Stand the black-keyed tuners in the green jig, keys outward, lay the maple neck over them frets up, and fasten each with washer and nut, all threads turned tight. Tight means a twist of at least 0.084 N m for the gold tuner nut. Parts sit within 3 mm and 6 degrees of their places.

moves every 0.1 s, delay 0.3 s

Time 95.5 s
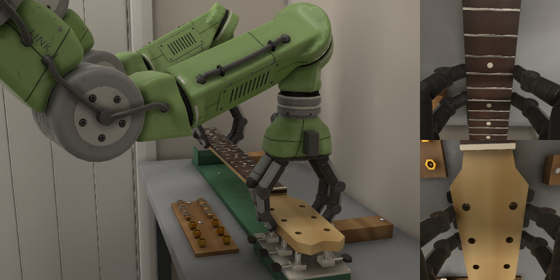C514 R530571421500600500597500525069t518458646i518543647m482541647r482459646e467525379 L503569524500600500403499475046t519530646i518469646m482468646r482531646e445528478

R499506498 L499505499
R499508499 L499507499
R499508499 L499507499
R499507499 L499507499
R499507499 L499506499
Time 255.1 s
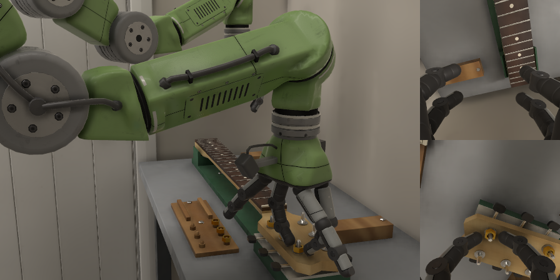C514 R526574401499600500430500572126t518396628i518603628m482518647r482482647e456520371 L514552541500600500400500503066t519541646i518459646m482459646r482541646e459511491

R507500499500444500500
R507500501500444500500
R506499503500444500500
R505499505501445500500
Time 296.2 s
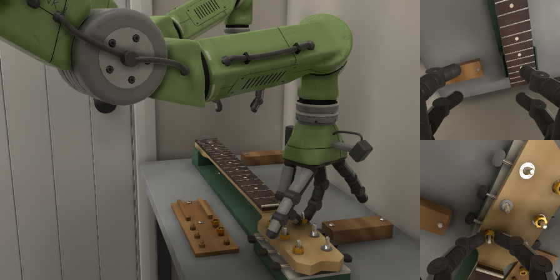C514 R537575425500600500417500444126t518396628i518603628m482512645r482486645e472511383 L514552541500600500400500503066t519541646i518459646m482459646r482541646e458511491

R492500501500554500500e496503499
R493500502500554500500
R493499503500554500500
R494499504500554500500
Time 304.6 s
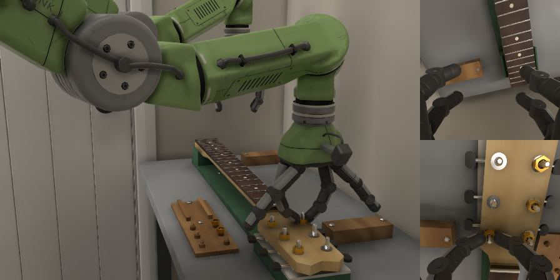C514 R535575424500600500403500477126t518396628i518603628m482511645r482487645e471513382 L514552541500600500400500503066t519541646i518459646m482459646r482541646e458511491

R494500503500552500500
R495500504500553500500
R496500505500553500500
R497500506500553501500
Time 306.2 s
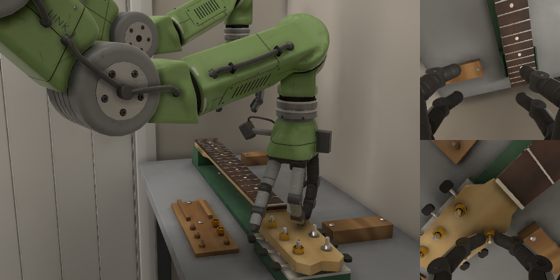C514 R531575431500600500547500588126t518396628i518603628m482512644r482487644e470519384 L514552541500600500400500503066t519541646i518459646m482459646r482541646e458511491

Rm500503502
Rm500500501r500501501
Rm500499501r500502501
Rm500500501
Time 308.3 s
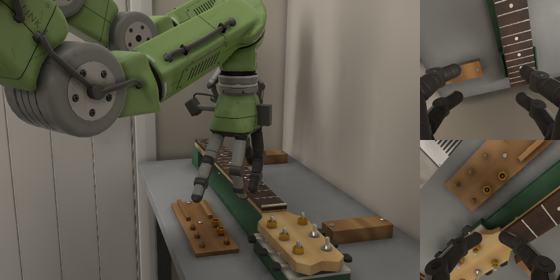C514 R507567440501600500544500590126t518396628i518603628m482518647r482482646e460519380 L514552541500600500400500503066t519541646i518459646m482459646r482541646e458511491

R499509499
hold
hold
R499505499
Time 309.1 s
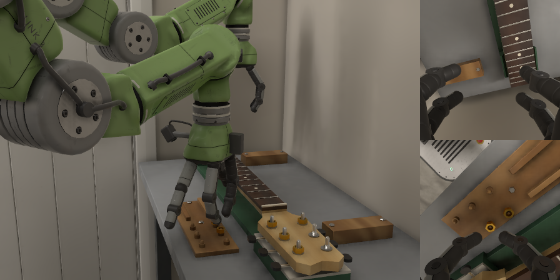C514 R500579443500600500543500590126t518396628i518603628m482518647r482482646e457523378 L514552541500600500400500503066t519541646i518459646m482459646r482541646e459511491

R499505499
hold
hold
Rm500500499
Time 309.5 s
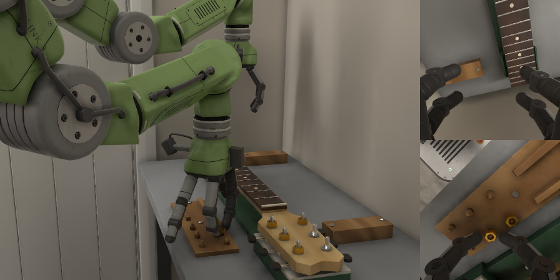C514 R500584443500600500543500591126t518396628i518603628m482518647r482482646e457524378 L514552541500600500400500503066t519541646i518459646m482459646r482541646e459511491

hold
Rm500496500r500503501
Rm500492497r500508497
Rr500508497
Rm500492497r500508497
Rm500492497r500508497
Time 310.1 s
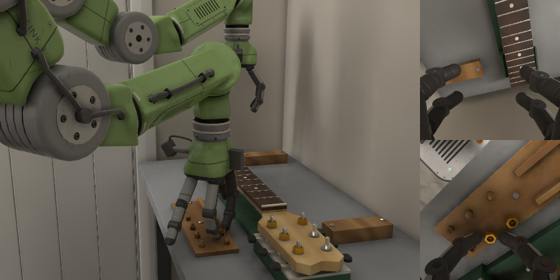C514 R500585443500600500543500591126t518396628i518603628m482517646r482482647e457525378 L514552541500600500400500503066t519541646i518459646m482459646r482541646e459511491

hold
hold
hold
hold
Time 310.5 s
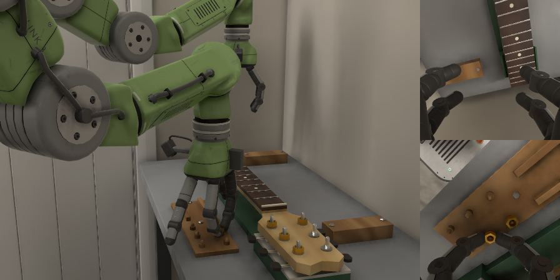C514 R500585443500600500543500591126t518396628i518603628m482512645r482487645e457525378 L514552541500600500400500503066t519541646i518459646m482459646r482541646e459511491

hold
R500498499
R500495499
R499493499
R499490499
R499484499
R500478498500498500500e501491502
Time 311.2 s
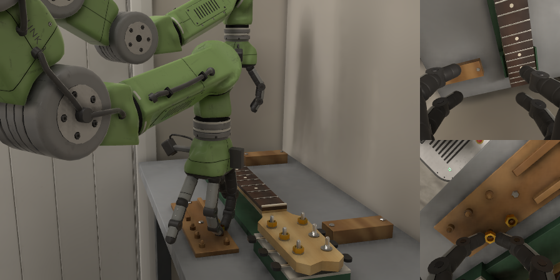C514 R500584443500600500542500591126t518396628i518603628m482512645r482487645e457524378 L514552541500600500400500503066t519541646i518459646m482459646r482541646e459511491

R503471494500487500500
R506467490500473500500
R509475485500461500500
R513486482499452500500
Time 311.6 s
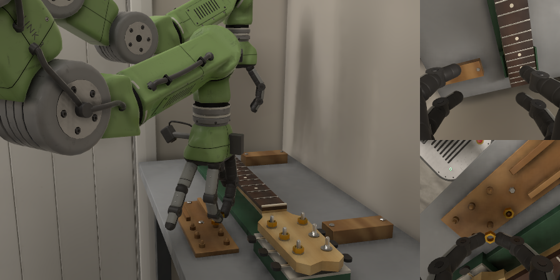C514 R500577443500600501541500591126t518396628i518603628m482512645r482487645e457522378 L514552541500600500400500503066t519541646i518459646m482459646r482541646e459511491

R515493481499449500500
R517496482500448500500
R518498482500448500500e501488498
R518499483500449499500
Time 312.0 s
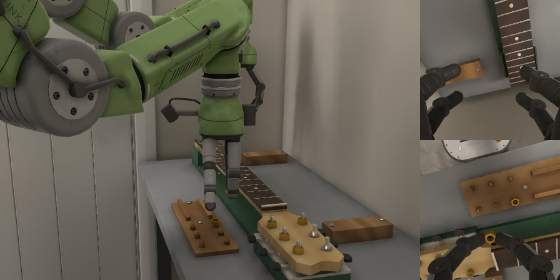C514 R504567437500600500487500599126t518396628i518603628m482512645r482487645e457517377 L514552541500600500400500503066t519541646i518459646m482459646r482541646e459511491

R519499484500448499500
R521499485500448499500
R522499487500448499500
R522499489500448499500
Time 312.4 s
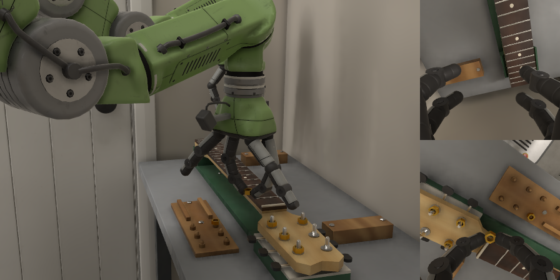C514 R512566429499600500420499561126t518396628i518603628m482512645r482487645e458513375 L514552541500600500400500503066t519541646i518459646m482459646r482541646e459511491

R521500491500448500500
R521500492500448500500
R520499493500449499500
R519499494500449499500e512488505
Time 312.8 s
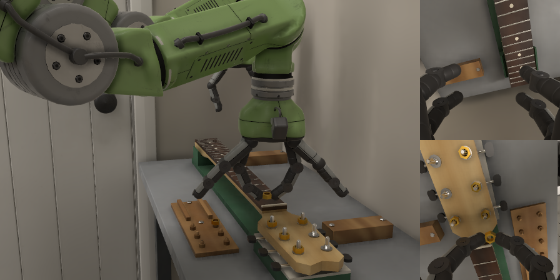C514 R521566425500600500400500496126t518396628i518603628m482512645r482487645e461509377 L514552541500600500400500503066t519541646i518459646m482459646r482541646e459511491

R518500495500448499500
R517501496500448499500
R514502497501451499500
R512503496501455500500
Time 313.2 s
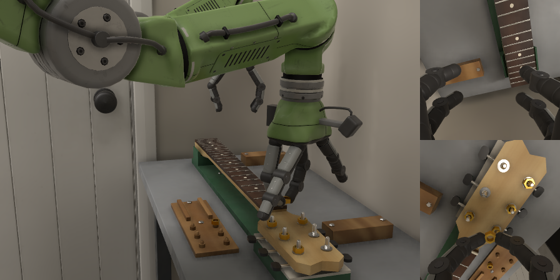C514 R532566421499600500440499420126t518396628i518603628m482512645r482487645e467505379 L514552541500600500400500503066t519541646i518459646m482459646r482541646e459511491

R509504497500462500500
R507506497500469499500
R503507498500480499500
R501507498500489500500
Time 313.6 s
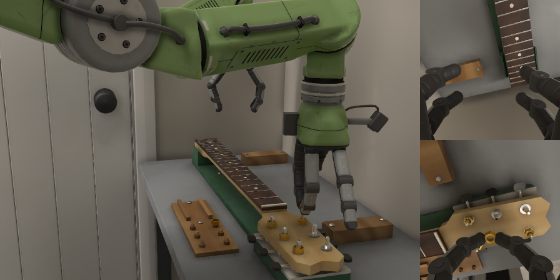C514 R538567420499600500511500401126t518396628i518603628m482512645r482487645e472502381 L514552541500600500400500503066t519541646i518459646m482459646r482541646e458511491

R500504499500495500500
R500501499
hold
hold
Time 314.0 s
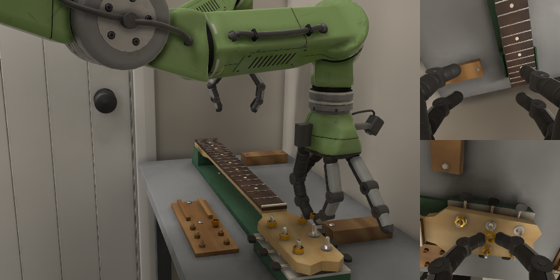C514 R541570420500600499543500410126t518396628i518603628m482512645r482487645e474502382 L514552541500600500400500503066t519541646i518459646m482459646r482541646e458511491

R498503499
R498507499501500500500
R498509499
R499509498
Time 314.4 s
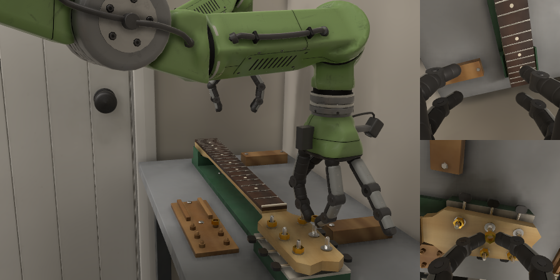C514 R541571420500600499544500410126t518396628i518603628m482512645r482487645e474502382 L514552541500600500400500503066t519541646i518459646m482459646r482541646e458511491

R499506499
R499504499
R499501499500503499500
R499501498500506500500m500495498r500504498
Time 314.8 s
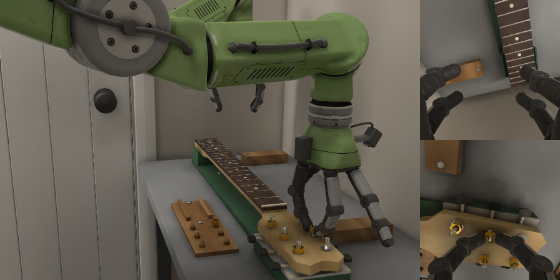C514 R541575420500600500544500410126t518396628i518603628m482512645r482487645e474503382 L514552541500600500400500503066t519541646i518459646m482459646r482541646e458511491

R500501497500513500500
R500501496500521500500r500504499
R499501494500532500500
R499501493500543500500m500496499
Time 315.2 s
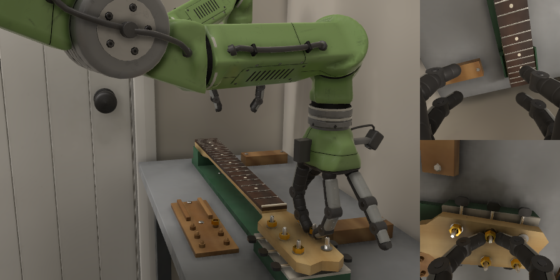C514 R541575419500600500538500408126t518396628i518603628m482512644r482487645e474504382 L514552541500600500400500503066t519541646i518459646m482459646r482541646e458511491

R498501492500551500500r500503500
R496501491500556500500
R494501491500558500500e494505496
R494501493499558500500
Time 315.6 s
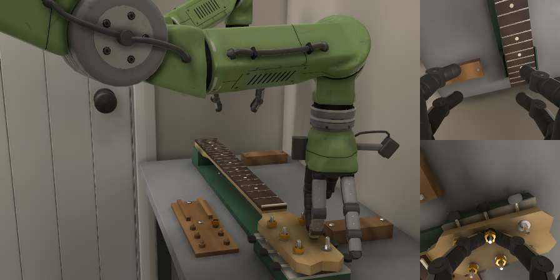C514 R541575417500600500485500401126t518396628i518603628m482513645r482487645e473506381 L514552541500600500400500503066t519541646i518459646m482459646r482541646e459511491

R493501494499557500500
R492501495499555500500r500502500
R492501496500555500500
R492501497500555500500m500497499
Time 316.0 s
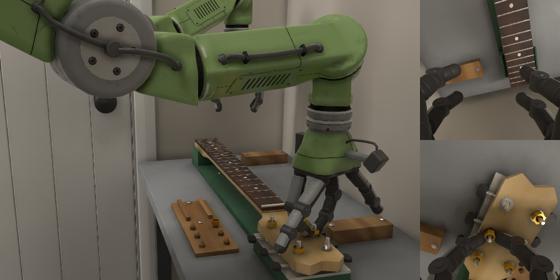C514 R539575415500600500415500447126t518396628i518603628m482513645r482487645e471508379 L514552541500600500400500503066t519541646i518459646m482459646r482541646e459511491

R491501499499555501500
R491501501499555501500
R492502502500555500500
R493501503500555500500
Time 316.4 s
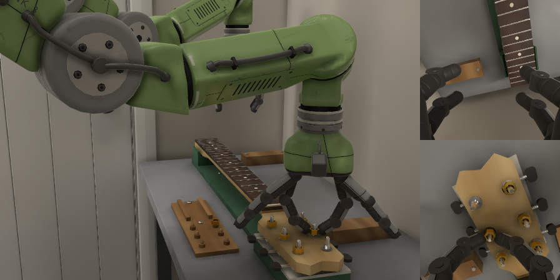C514 R536575414501600500404500527126t518396628i518603628m482512645r482487645e467512378 L514552541500600500400500503066t519541646i518459646m482459646r482541646e458511491

R494501504500554501500
R495501505500554501500
R497501506500555501500e504502503
R498501506501555501500
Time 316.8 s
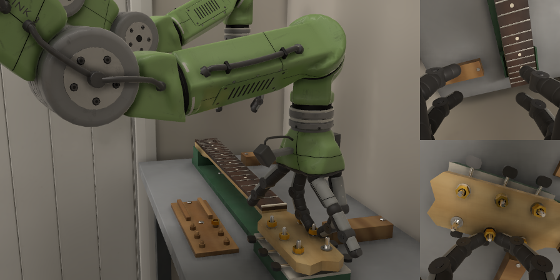C514 R534575416501600500454501589126t518396628i518603628m482512645r482487645e466515377 L514552541500600500400500503066t519541646i518459646m482459646r482541646e458511491

R499501506501555501500
R501501506500555501500
R502501505500555500500
R503501505501555500500
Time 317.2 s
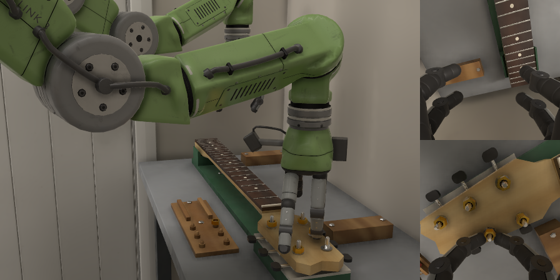C514 R534575419500600500534500594126t518396628i518603628m482512645r482488645e467517379 L514552540500600500400500503066t519541646i518459646m482459646r482541646e458511491

R504501504501554500500
R505501502501551501500r500501500
R503501501501532501500
R500501501500512500500
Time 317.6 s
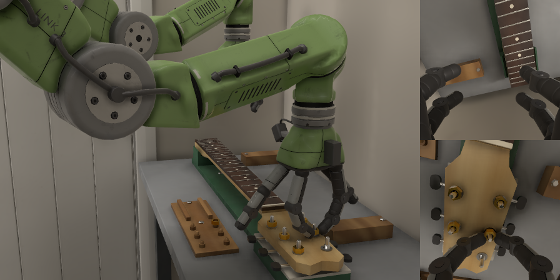C514 R536575421500600500592500538126t518396628i518603628m482512645r482488645e470519380 L514552540500600500400500503066t519541646i518459646m482459646r482541646e458511491

hold
R499500501
Rm500503499r500497499
hold
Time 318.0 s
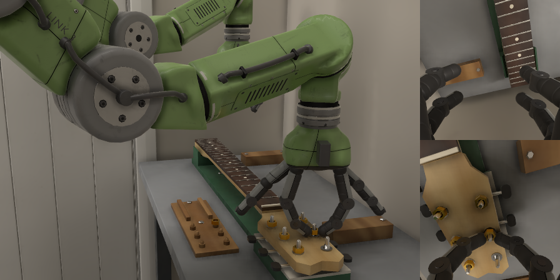C514 R537575421500600499600500500126t518396628i518603628m482512645r482488645e472520382 L514552540500600500400500503066t519541646i518459646m482459646r482541646e459511491

Rm500503499r500497499
Rm500504499r500496499
Rm500505500r500495500
Rm500504501r500496501
Rm500500501r500500501
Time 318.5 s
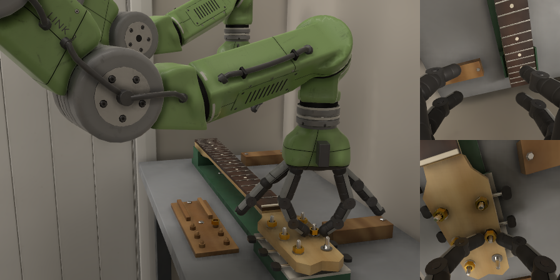C514 R537575422500600500600500500126t518396628i518603628m482515644r482485644e472520382 L514552541500600500400500503066t519541646i518459646m482459646r482541646e458511491

Rm500498501r500502501
Rm500498501r500503501
Rm500499501r500503501
Rm500501502r500503501
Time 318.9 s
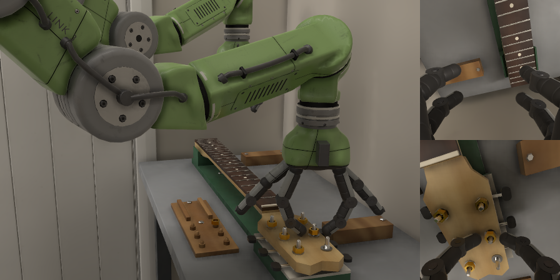C514 R537575422500600500600500500126t518397628i518603628m482518644r482482644e471520382 L514552541500600500400500503066t519541646i518459646m482459646r482541646e458511491

Rm500501501r500503501
Rr500502501
R499501499500498500500r500500501
R498498499500488500500r500497501
R496496499501476500500r500495502
R494496498501462500500r500496501
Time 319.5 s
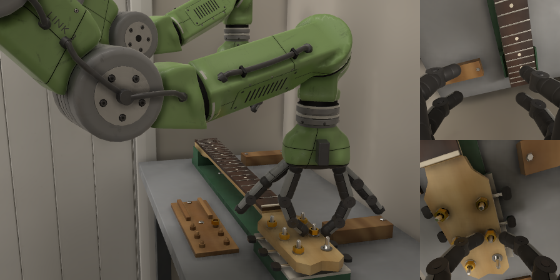C514 R537575422500600500600500500126t518396628i518603628m482518646r482485646e472520382 L514552541500600500400500503066t519541646i518459646m482459646r482541646e459511491

R492498496500452500500r500499500
R492499494500448500500e494493496
R493499494500446500500e494492496
R495499493500446500500m500500501r500501500
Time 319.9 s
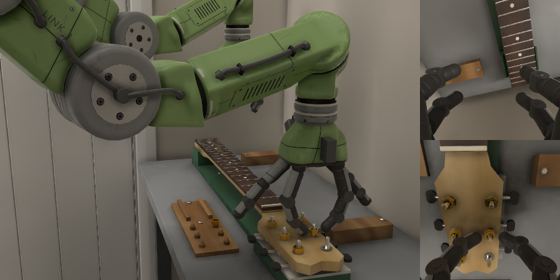C514 R536574422500600500594500535126t518396628i518603628m482518646r482481647e470519381 L515552541500600500400500503066t519541646i518459646m482459646r482541646e459511491

R497500492500446500500
R499500491500446500500
R499500491500446500500
R501500492500446500500
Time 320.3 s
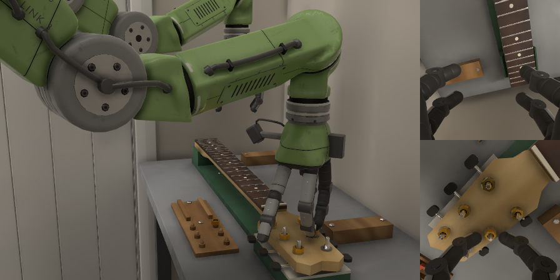C514 R533573420500600500539500592126t518396628i518603628m482518646r482481647e467517379 L514552541500600500400500503066t519541646i518459646m482459646r482541646e458511491

R502500492500446500500
R503499493500446500500e502490500
R505499494500446500500
R506499495500447500500
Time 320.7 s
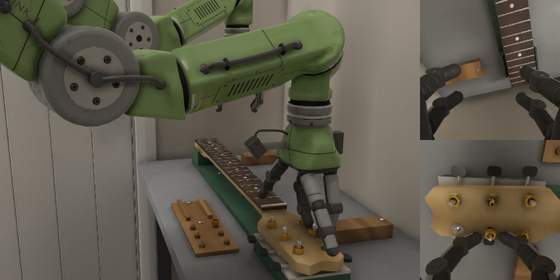C514 R533574416500600500458500591126t518396628i518603628m482518647r482482647e466515378 L514552541500600500400500503066t519541646i518459646m482459646r482541646e459511491

R507500496500446500500
R507499498500446499500
R507499500500446499500
R506500502500446500500
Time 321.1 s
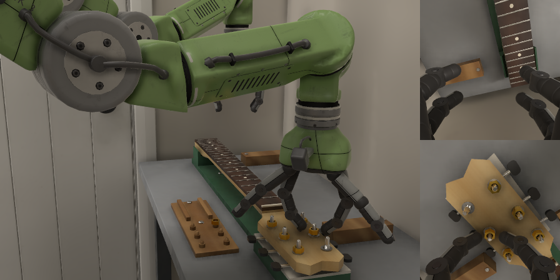C514 R535574414500600500405500532126t518396628i518603628m482518647r482482647e467511378 L514552541500600500400500503066t519541646i518459646m482459646r482541646e459511491

R506500503500446500500
R505499505500447500500
R504499505500446500500e507490504
R503499506501446500500e505490504
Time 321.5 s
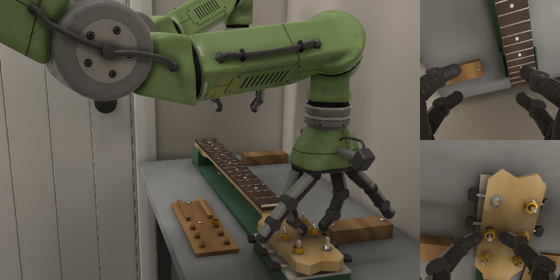C514 R539574414500600500413500451126t518396628i518603628m482518647r482482647e470508379 L514552541500600500400500503066t519541646i518459646m482459646r482541646e458511491

R501500506501450500500e504493503
R500501503500469499500
R499503500
R498503499501499500500
